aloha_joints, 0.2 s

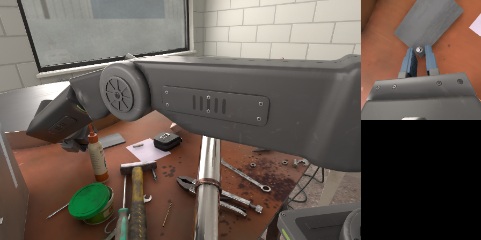R joints -54 83 36 -42 54 91, 501 467 812, 57 -13 -81, -23 -97 0, 20. Camera -97 231 1133, 91 -8 -40, -11 -99 -4
[-0.949, 1.446, 0.632, -0.741, 0.940, 1.595, 0.21]

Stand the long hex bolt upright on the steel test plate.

[-0.956, 1.344, 0.744, -0.724, 0.940, 1.599, 0.21]
